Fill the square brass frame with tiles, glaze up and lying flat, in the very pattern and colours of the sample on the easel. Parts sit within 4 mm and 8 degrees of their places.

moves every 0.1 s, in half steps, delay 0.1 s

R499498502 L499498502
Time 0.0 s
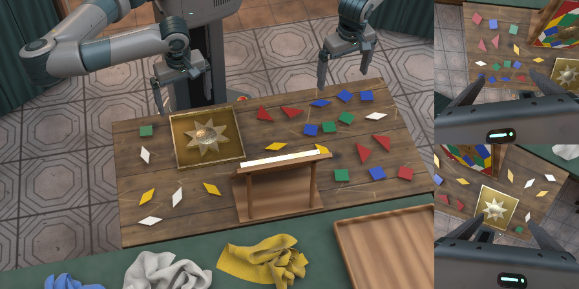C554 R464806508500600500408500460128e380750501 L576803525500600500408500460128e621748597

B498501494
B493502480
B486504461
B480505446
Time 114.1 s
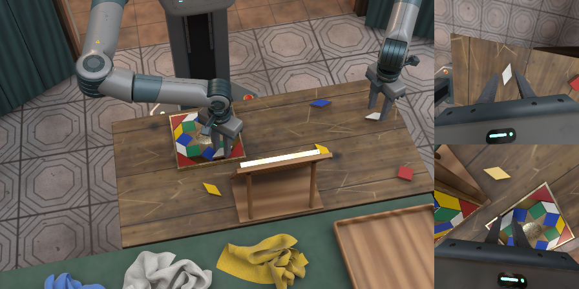C554 R488858503500600500418500557028e405778516 L613860540500600500549500413047e633772620

R497508500 L497508500500498500500
R497516500 L497516500
R496520502 L497520500
R497516500 L497516500
hold
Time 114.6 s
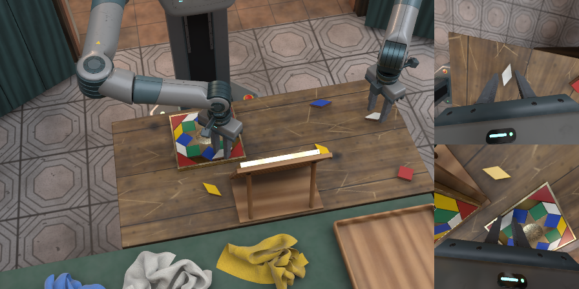C554 R488860503500600500418500557028e405780516 L613863540500600500550500413047e633773619

L499502502
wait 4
L497496500
hold
hold
R497498503500500500517 L497496500500500500477
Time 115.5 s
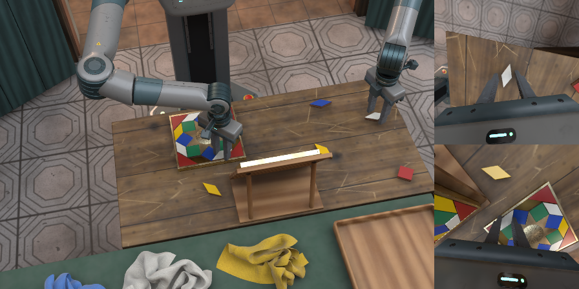C554 R488862503500600500418500557028e405780516 L613864539500600500550500413047e633774619

hold
hold
hold
R484490489500496500500 L483480501500504500500
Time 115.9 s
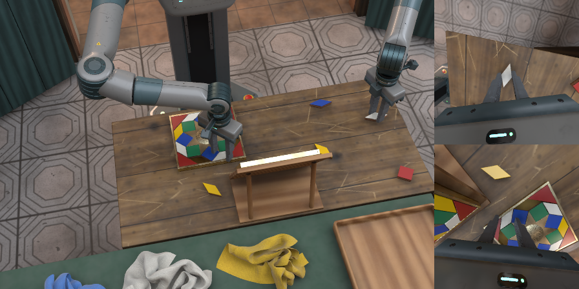C554 R488862503500600500418500557045e405780516 L613864539500600500550500413028e633774619

R460472466500488500500 L457450500500512500496
R448464450500480500500 L422436499500522500500
R455470454500472500500 L389446497500530500500e491480461
R472484465500466500500 L368468497500536500500
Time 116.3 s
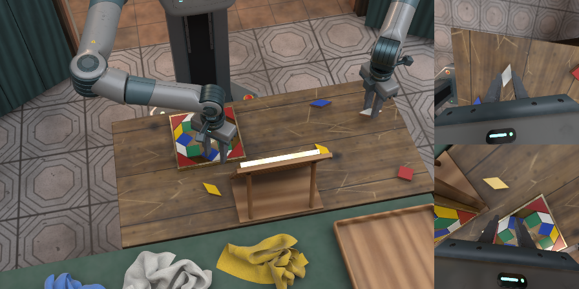C554 R482858498500600500414500550045e401778516 L605857539500600500543500410028e633772618

R485492471500464500500 L362482498500538500500
R489496472500462500500 L359486498502538501500
R492494472500462500500 L359488498502538501500
R492496472498464499500 L357488498502538501500e463496408
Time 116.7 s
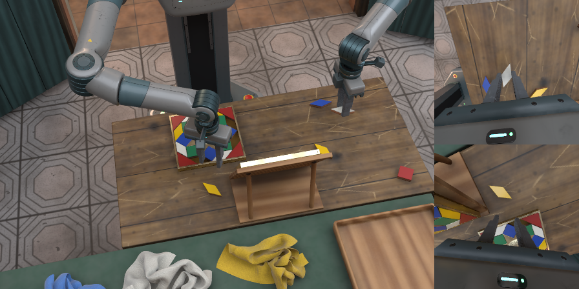C554 R479856492500600500405500531045e399777516 L582853538501600500522500402028e630770609

R493496471498464499500 L357490498500538500500e454496403
R493498471498464499500 L357492498499538502500e448496400
R496500470500462500500 L358494497499538502500e441500397
R499500470500464500500 L358496497500538503500e429500395
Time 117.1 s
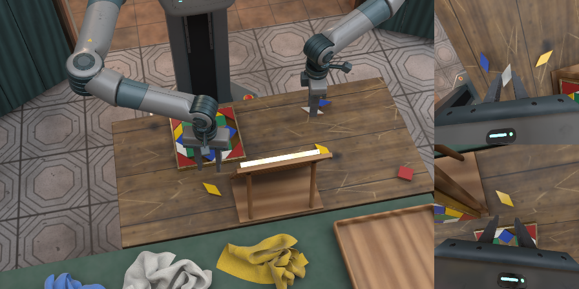C554 R478856487500600500400500509045e399776516 L557852538501600500499500400028e623770593

R501502472500464500500 L358498497502538501500e425504394
R501502472500464500500 L358500497502538501500e415506393
R501502472498464499500 L357500498500538500500e408506395
R501504472497464500500 L357504498499538502500e400504399
